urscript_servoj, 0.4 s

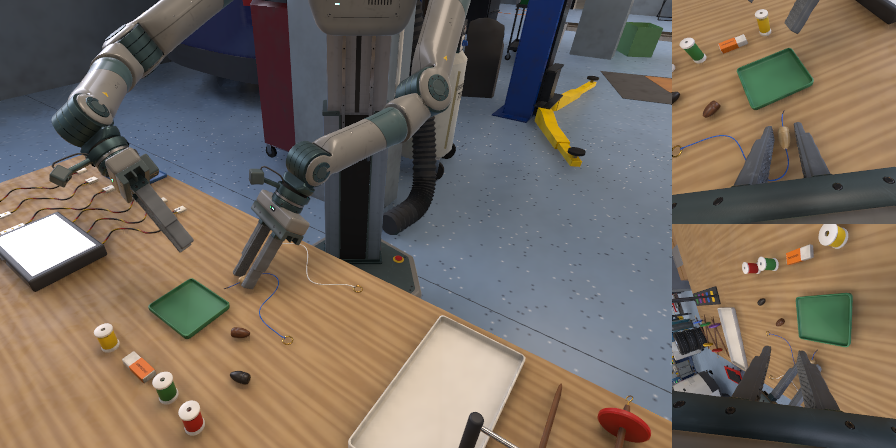R joints 46 46 -47 69 -82 59 51, 742 -336 137, 36 61 -71, -63 -40 -66, 40. L joints 46 -11 -60 49 -142 47 -6, 700 -250 18, 35 -51 -79, -82 -57 0, 32. Torso joints 894. Camera 1314 -65 575, -82 0 -57, -1 100 0
servoj([0.8068, 0.8114, -0.8241, 1.2038, -1.4325, 1.0218, 0.8832]) # right
rq_move(175) # right
servoj([0.8014, -0.1954, -1.0494, 0.8532, -2.4787, 0.8143, -0.1120]) # left
rq_move(191) # left
set_torso([0.894])

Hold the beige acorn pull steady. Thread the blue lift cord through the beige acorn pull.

servoj([0.8066, 0.8114, -0.8244, 1.2047, -1.4331, 1.0213, 0.8839]) # right
servoj([0.7956, -0.1649, -1.0503, 0.9330, -2.4937, 0.8586, -0.0774]) # left
